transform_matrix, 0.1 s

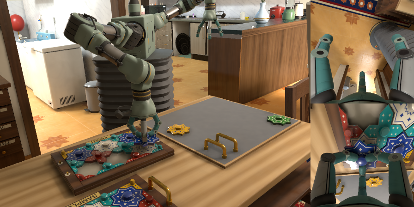R 190 -661 63, 0 1 -100, -21 98 1, 21, tips 0 -19 132, 15 8 131, -16 10 132. L 420 242 299, 0 0 -100, 0 -100 0, 142, tips 0 82 147, 71 -41 147, -71 -41 147. Base. Camera 395 -1505 507, -18 92 -34, 98 17 -6
right matrix: -0.978 -0.210 0.000 0.190 -0.210 0.978 0.006 -0.661 -0.001 0.006 -1.000 0.063; gripper: 0.021; thumb: 0.000 -0.019 0.132; index: 0.015 0.008 0.131; middle: -0.016 0.010 0.132
left matrix: 1.000 0.003 -0.002 0.420 0.003 -1.000 0.000 0.242 -0.002 0.000 -1.000 0.299; gripper: 0.142; thumb: 0.000 0.082 0.147; index: 0.071 -0.041 0.147; middle: -0.071 -0.041 0.147
base: 0.000 0.000 0.000

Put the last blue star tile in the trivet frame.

right matrix: -0.986 -0.167 0.003 0.124 -0.167 0.986 -0.001 -0.716 -0.003 -0.002 -1.000 0.058; gripper: 0.006; thumb: 0.000 -0.014 0.129; index: 0.008 0.005 0.127; middle: -0.008 0.005 0.127
left matrix: 1.000 0.003 -0.002 0.420 0.003 -1.000 -0.001 0.242 -0.002 0.001 -1.000 0.299
